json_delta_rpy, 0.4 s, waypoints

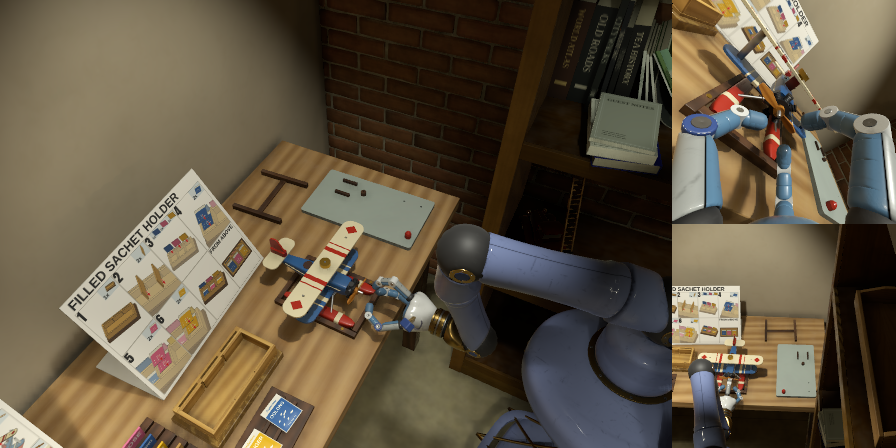R 560 145 76, 98 22 0, 20 -90 38, 41, tips 0 -28 133, 25 14 132, -25 14 133. Base. Camera 121 685 1075, 48 -48 -74, -74 -67 -5

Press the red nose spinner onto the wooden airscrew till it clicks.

{"arm": {"position": {"x": -7.9, "y": -15.1, "z": 21.5}, "rotation": {"roll": 0.1, "pitch": -0.3, "yaw": -0.1}, "thumb": {"thumb_x": 0.0, "thumb_y": -0.4, "thumb_z": 0.4}, "index": {"index_x": -0.1, "index_y": 0.0, "index_z": 0.1}, "middle": {"middle_x": -0.4, "middle_y": -0.1, "middle_z": 0.1}}, "base": {"forward": -0.1, "left": 0.0, "turn_left": 0.0}}
